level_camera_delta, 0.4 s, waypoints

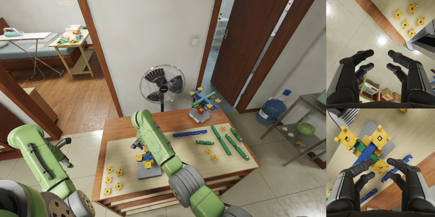R -94 694 376, 0 100 -1, -81 0 59, 29, tips 19 -23 147, 18 22 147, -18 22 147, -18 -23 146. L -472 638 251, 0 100 0, 79 0 -61, 31, tips 18 24 146, 18 -23 146, -18 -24 147, -18 24 146. Base. Head 5 45. Camera 1683, 0 70 71, 100 0 0

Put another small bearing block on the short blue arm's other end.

R530470500500500500502t500499500i500501500m500501500r500499500 L501500500500500500501t500500500i500501500m500500500r500500500 B500501500
